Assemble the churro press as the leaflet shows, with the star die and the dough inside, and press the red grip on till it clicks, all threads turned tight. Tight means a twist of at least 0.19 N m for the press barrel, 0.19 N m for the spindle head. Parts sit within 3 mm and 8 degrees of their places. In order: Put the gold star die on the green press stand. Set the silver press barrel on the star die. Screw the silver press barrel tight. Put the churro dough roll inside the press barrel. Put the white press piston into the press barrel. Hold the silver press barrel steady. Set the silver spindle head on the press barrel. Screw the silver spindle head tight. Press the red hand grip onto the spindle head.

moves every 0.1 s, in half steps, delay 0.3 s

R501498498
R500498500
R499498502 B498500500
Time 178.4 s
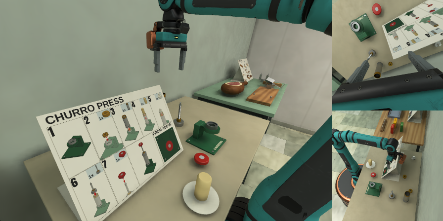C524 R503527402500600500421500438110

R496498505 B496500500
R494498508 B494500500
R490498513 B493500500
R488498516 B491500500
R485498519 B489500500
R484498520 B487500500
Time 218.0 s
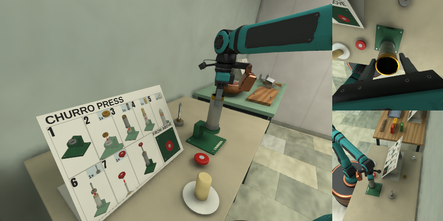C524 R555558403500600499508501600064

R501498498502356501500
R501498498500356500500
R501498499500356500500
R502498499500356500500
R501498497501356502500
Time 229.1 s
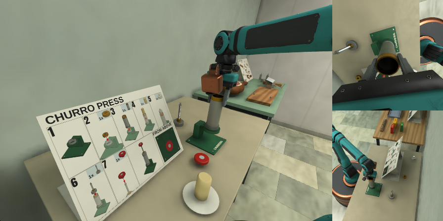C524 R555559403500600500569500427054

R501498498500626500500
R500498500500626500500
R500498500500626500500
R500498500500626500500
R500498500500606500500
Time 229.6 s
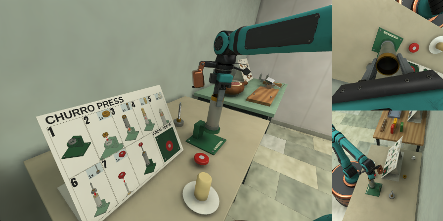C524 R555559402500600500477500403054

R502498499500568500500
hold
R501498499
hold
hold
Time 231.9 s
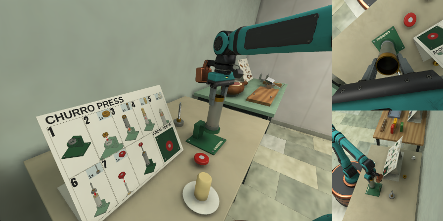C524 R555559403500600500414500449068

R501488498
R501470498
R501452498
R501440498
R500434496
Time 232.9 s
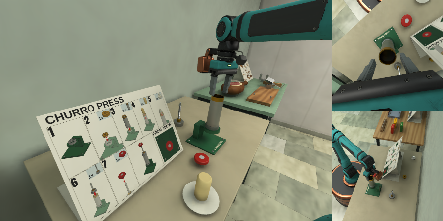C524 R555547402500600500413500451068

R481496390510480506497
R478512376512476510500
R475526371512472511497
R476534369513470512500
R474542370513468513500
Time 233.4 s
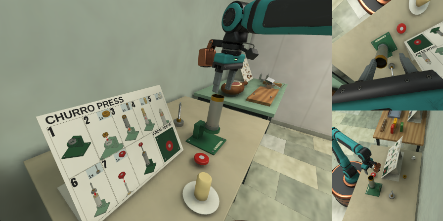C524 R552541388497600506418501442064

R473548371514468515500
R472554374511468517497
R471560377511468517500
R469562382509470516500
R469566390508472514500
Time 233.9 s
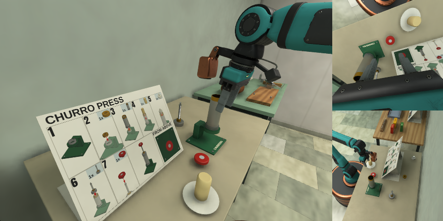C524 R546550359486598514434501425058

R468568401507474514500
R467572410506476513500
R466576418504478514500
R465578435502480512500
R466578454501484511500
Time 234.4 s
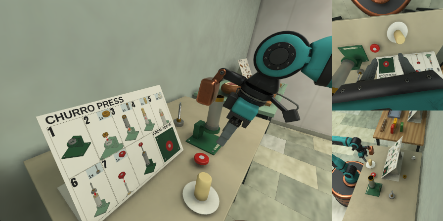C524 R541562339474595517449501414058

R469570477501490506500
R475556493
R485536500
R492518501
hold
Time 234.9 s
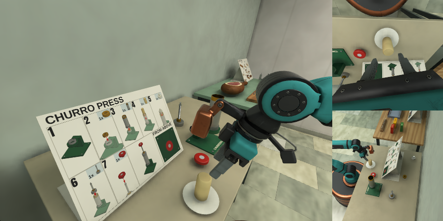C524 R535578328467593516459500409058

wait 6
R496500502
hold
hold
hold
hold
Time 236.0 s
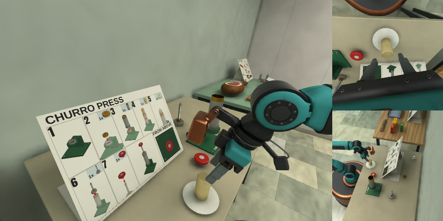C524 R533581329466593515459500409058

R494512502
R489524505
R484538509
R482544509500500500493
R484542509
R487532505
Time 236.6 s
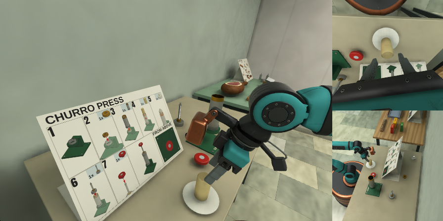C524 R532583329466593515459500409058

R492520501
hold
hold
R498500501
hold
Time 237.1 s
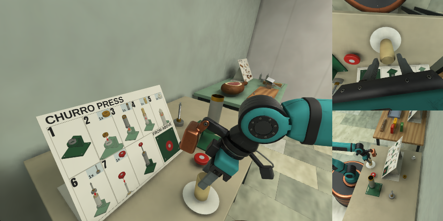C524 R530590330466593515459500409051

hold
hold
R500498500500500500497
R500498500500500500496
hold
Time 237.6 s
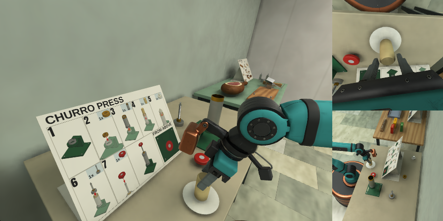C524 R529591331466593515459500409051

R499500498500500500497
hold
R497500499500500500497
hold
R498498501500500500497
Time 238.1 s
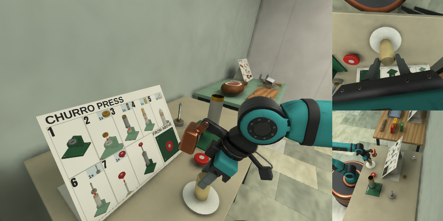C524 R529591330466593515459500409044

hold
hold
hold
hold
hold
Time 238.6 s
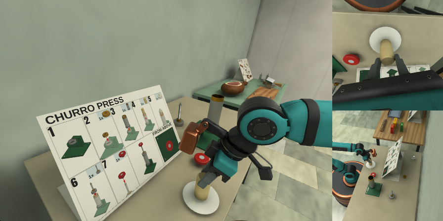C524 R529591331466593515459500409039

hold
hold
R500500500500500500497
R500500500500500500496
R500500500500500500509
R499500498500500500497
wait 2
R498498501500500500496
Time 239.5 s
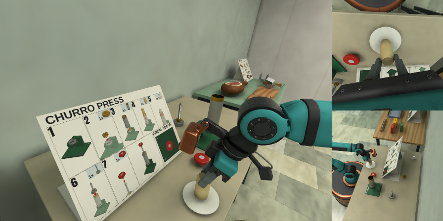C524 R529591331466593515459500409037

R498498501500500500509
R498498501500500500497
R500498500500500500496
R500500500500500500509
R500500500500500500497
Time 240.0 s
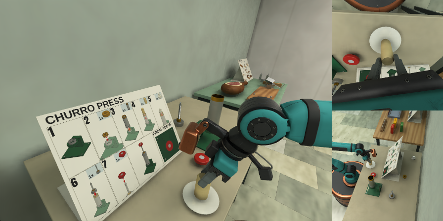C524 R529591331466593515459500409035

R499498498
R499486498
R500474500502500499509
R499460503
R500450504500504500500
R504432516500508500500
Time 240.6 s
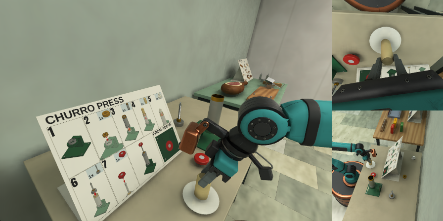C524 R529590330466593515459500409033

R511414532500514500500
R516400554500520500500
R523392571499526498509
R527392585501530497500
R530394592501534497500
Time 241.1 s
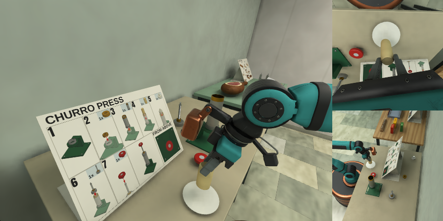C524 R531577334466593517455500411034

R532396599502536499500
R535400601502538499500
R534402606502538499500
R538406608502538499500
R538410611501538499500
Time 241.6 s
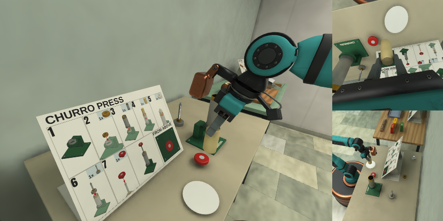C524 R536556351471593523437499423034

R539412613501538499500
R540416614501538499500
R541420618501536498500
R542428619501534498500
R542438618501532498500
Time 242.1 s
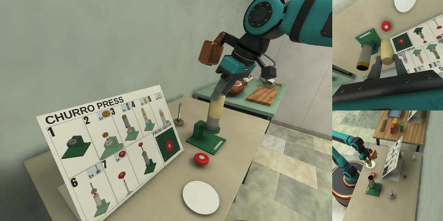C524 R543539370477593529420499440034

R538456608503526499500
R534476593503520499500
R525502568503514499500
R517522545501510498500
R510536522
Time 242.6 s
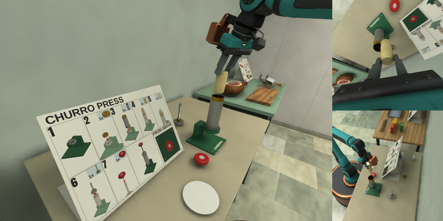C524 R551525394485593533408499460034

R505538509500504500500
R502528501
hold
hold
hold
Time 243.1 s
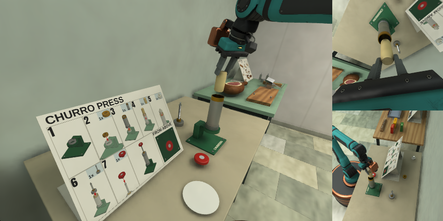C524 R554530404488593535406500467034

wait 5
R503496497
hold
hold
hold
hold
R503516497
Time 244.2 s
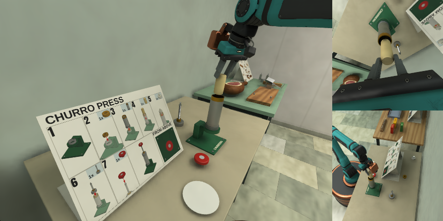C524 R554531404487593535406500467034

R503534497
R503550497
R503556499
R501556498
R501556498
R501552496
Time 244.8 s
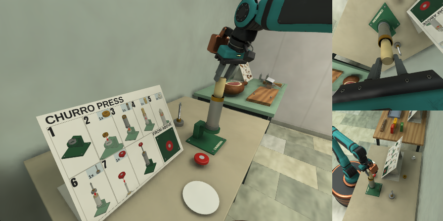C524 R555536403487593535406500467034

R503546497
R503532497
hold
R501504498
hold
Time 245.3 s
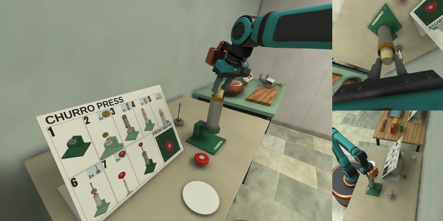C524 R555547403488593535406500467034

hold
R501498498500500500516
hold
hold
hold
R501486498
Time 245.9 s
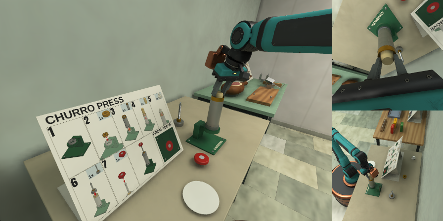C524 R555549403488593535406500467043

R501468498
R499450497
R491440496500502500500
R471436493498506499500
R443434486496510499500
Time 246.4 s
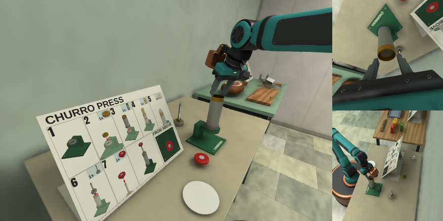C524 R555547403488593535406500467050

R413436480496512499500
R391440473494516498500
R376450468494518498500
R368458467492520499500
R362466465492520500497
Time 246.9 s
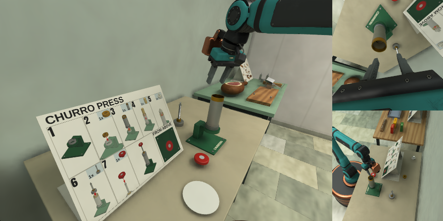C524 R547535402490593534404500471050

R360472465492522500497
R360478465492522500500
R360484466490524500500
R360488465490524500500
R357492463490524501500
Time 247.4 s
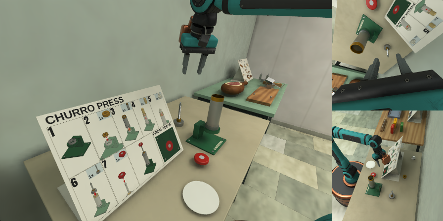C524 R518526395496595531401501486047

R359498463490526501500
R357504464490526502500
R358510463488526502500
R359516465488526502500
R359522464488528503500
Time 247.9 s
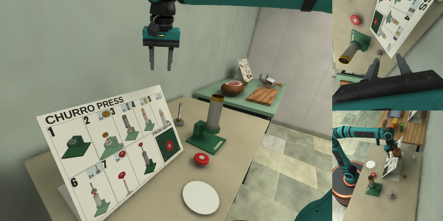C524 R492524388501597525400501502047

R361528465488528503500
R361534466490528503497
R365542465491526504500
R368550466491526504500
R372558467489526505500
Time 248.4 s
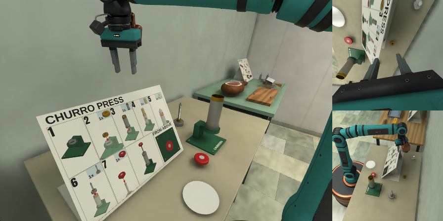C524 R463528381504598518402500521047

R377568470489526506500
R383578472491524503500
R392588473491524504500
R401600475492522506500
R412608476492522506500
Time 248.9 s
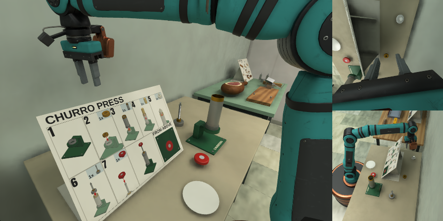C524 R433540374504599510409500541044

R426618481494522506500
R438626485494520506500
R452634487494520506500
R466632489494516506500
R480626492495516503500
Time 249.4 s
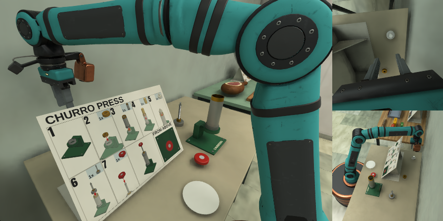C524 R414562369503600504416500555044

R489608496497512502500
R496582498
R502552499
R503526500
R503508500
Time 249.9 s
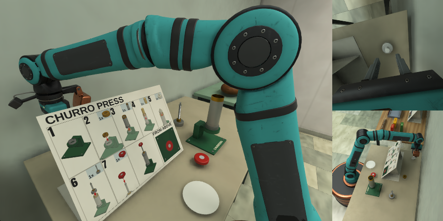C524 R407588368501600500423501564044

hold
hold
hold
hold
hold
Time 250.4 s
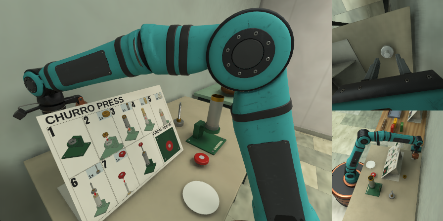C524 R407593368501600500423500564044

hold
hold
R503496500
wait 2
R504514499
R506532498
R505546496
R503544497
R502528499
hold
R503502500
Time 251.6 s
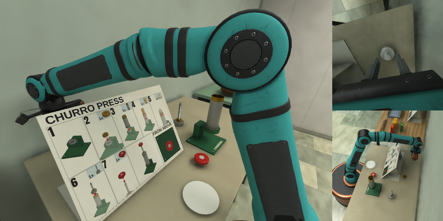C524 R407599368501600500423500564044

hold
hold
R503496500498500501460
R503496500498500501460
R503496500498500501464
hold
